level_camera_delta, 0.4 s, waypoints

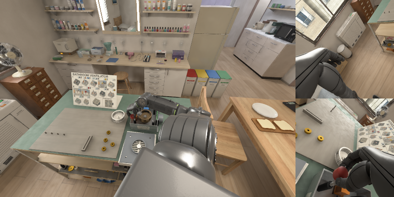R -108 618 505, 1 100 0, -94 1 34, 19, tips 13 24 104, 20 56 105, 5 55 105, -8 35 47, -18 35 43. L -487 337 -297, 0 100 0, 89 0 -46, 81, tips 13 10 103, 18 -89 104, 3 -90 105, -11 -90 102, -24 -88 86. Base. Head -62 42. Camera 757, 0 67 74, 100 0 0

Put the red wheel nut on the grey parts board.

R416531440500518501486t503527489i498485495m499486494r500499501l501499501 L500500499 B500500500 E501500
